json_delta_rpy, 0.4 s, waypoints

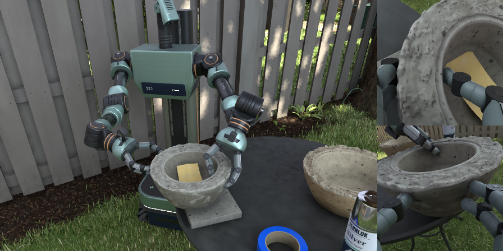R 698 187 831, 15 96 -22, 97 -18 -13, 64, tips 0 -43 144, 12 43 146, -12 34 146. L 724 385 827, 61 -32 -73, -14 -94 30, 31, tips 0 8 140, 12 -40 149, -12 -41 149. Camera 1401 528 1330, -86 -27 -44, -28 96 -4

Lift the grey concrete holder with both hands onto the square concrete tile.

{"right": {"position": {"x": 1.2, "y": 10.3, "z": 0.0}, "rotation": {"roll": 1.0, "pitch": 0.8, "yaw": -1.7}, "grip": 0.40, "thumb": {"thumb_x": 0.0, "thumb_y": 10.6, "thumb_z": 0.1}, "index": {"index_x": 0.0, "index_y": -8.7, "index_z": -0.2}, "middle": {"middle_x": 0.0, "middle_y": -0.3, "middle_z": 0.0}}, "left": {"position": {"x": -0.1, "y": -13.1, "z": 0.0}, "rotation": {"roll": -0.9, "pitch": -1.4, "yaw": -1.4}, "grip": 0.14, "thumb": {"thumb_x": 0.0, "thumb_y": -14.0, "thumb_z": -8.7}, "index": {"index_x": 0.0, "index_y": 43.7, "index_z": -14.2}, "middle": {"middle_x": 0.0, "middle_y": 44.6, "middle_z": -14.1}}}
